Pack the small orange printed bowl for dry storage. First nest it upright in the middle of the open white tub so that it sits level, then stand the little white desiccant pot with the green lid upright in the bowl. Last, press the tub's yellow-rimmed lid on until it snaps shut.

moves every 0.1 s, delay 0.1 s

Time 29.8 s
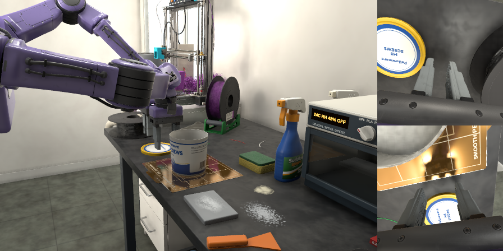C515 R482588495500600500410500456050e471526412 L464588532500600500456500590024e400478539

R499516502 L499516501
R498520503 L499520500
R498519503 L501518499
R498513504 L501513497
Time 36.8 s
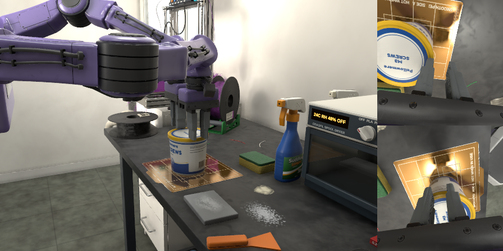C515 R507568457501600501410501456024e478514378 L492568487501600500456500590024e417482507

R500488500 L499488500
R500474499 L499473501
R500461497500500500540 L496460503500500500540
R499453488500500500540e499480491 L489452509500500500540
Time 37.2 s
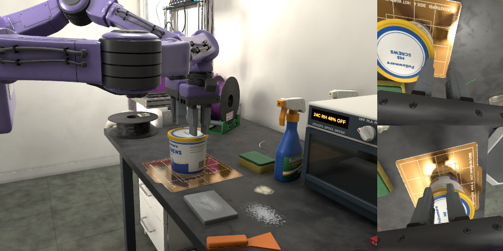C515 R507562457500600500410500456038e478511378 L492561487500600500456500590026e415479508

R499451479500500500540 L482451515500500500540
R501454470500500500530 L476455522500500500537
R501460465 L472461525
R501469468 L474469523
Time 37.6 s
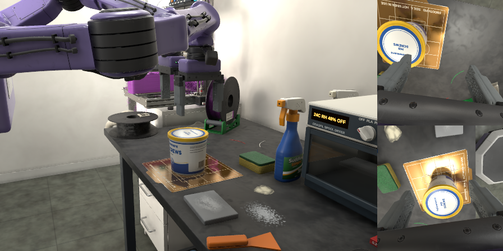C515 R507546449500600501410501456094e476504371 L485546493501600500456500590094e407467513

R500477475 L479477518
R500487485 L487487511e488492511
hold
hold
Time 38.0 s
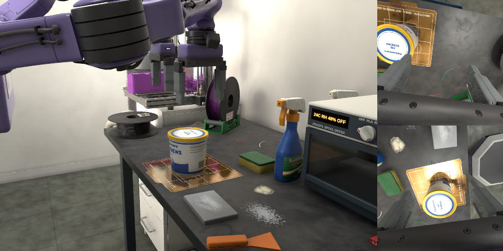C515 R507540442500600500410500455094e475501366 L480540497500600500456500590094e401462518

hold
hold
L500500500
hold
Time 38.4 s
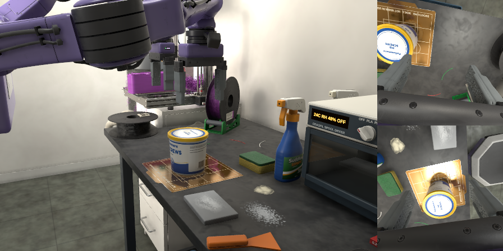C515 R507540442500600500410500455094e475501366 L480540498500600500456500590094e401462518

hold
hold
hold
hold
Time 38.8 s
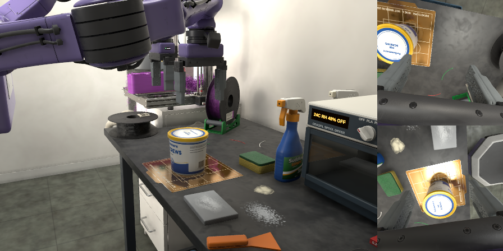C515 R507540442500600500410500455094e475501366 L480540498500600500456500590094e402462518

hold
hold
hold
hold
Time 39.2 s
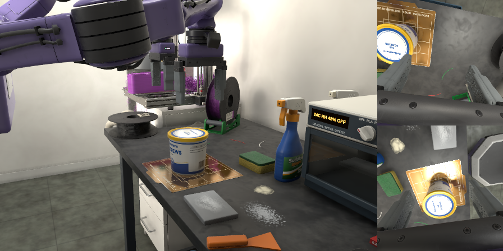C515 R507540442500600500410500455094e475501366 L480540498500600500456500590094e402462518

done
